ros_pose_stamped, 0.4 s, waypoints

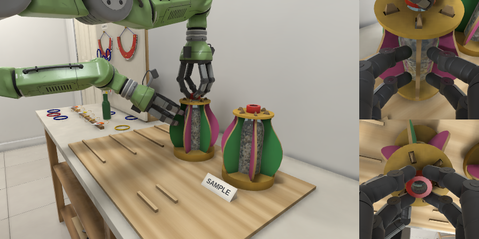R 664 -173 956, 0 0 -100, 7 -100 0, 7, tips 19 -11 145, 18 12 146, -18 14 146, -18 -13 146. L 623 -137 886, 63 -59 -50, -68 -73 0, 16, tips 18 16 146, 18 -16 146, -18 -17 146, -18 17 146. Base. Camera 117 -607 1066, 71 65 -27, 67 -74 1
right_pose: {position: {x: 0.6640, y: -0.1734, z: 0.9557}, orientation: {x: 0.999, y: 0.037, z: 0.000, w: 0.002}}
right_gripper: {position: 0.0066}
right_thumb: {thumb_x: 0.0190, thumb_y: -0.0108, thumb_z: 0.1452}
right_index: {index_x: 0.0184, index_y: 0.0118, index_z: 0.1458}
right_middle: {middle_x: -0.0184, middle_y: 0.0140, middle_z: 0.1460}
right_ring: {ring_x: -0.0184, ring_y: -0.0129, ring_z: 0.1456}
left_pose: {position: {x: 0.6232, y: -0.1372, z: 0.8856}, orientation: {x: 0.806, y: -0.317, z: 0.464, w: 0.184}}
left_gripper: {position: 0.0165}
left_thumb: {thumb_x: 0.0181, thumb_y: 0.0161, thumb_z: 0.1461}
left_index: {index_x: 0.0184, index_y: -0.0164, index_z: 0.1462}
left_middle: {middle_x: -0.0184, middle_y: -0.0166, middle_z: 0.1463}
left_ring: {ring_x: -0.0184, ring_y: 0.0167, ring_z: 0.1461}
base: {forward: 0.0000, left: 0.0000, turn_left: 0.000}

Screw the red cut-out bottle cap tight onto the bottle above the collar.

right_pose: {position: {x: 0.6638, y: -0.1726, z: 0.9534}, orientation: {x: 0.923, y: -0.386, z: -0.002, w: 0.002}}
right_gripper: {position: 0.0000}
right_thumb: {thumb_x: 0.0186, thumb_y: -0.0076, thumb_z: 0.1439}
right_index: {index_x: 0.0184, index_y: 0.0052, index_z: 0.1431}
right_middle: {middle_x: -0.0184, middle_y: 0.0077, middle_z: 0.1440}
right_ring: {ring_x: -0.0184, ring_y: -0.0054, ring_z: 0.1430}
left_pose: {position: {x: 0.6231, y: -0.1378, z: 0.8856}, orientation: {x: 0.807, y: -0.318, z: 0.464, w: 0.184}}
left_gripper: {position: 0.0053}
left_thumb: {thumb_x: 0.0181, thumb_y: 0.0098, thumb_z: 0.1461}
left_index: {index_x: 0.0184, index_y: -0.0104, index_z: 0.1462}
left_middle: {middle_x: -0.0184, middle_y: -0.0105, middle_z: 0.1463}
left_ring: {ring_x: -0.0184, ring_y: 0.0106, ring_z: 0.1462}
base: {forward: 0.0001, left: 0.0000, turn_left: 0.000}
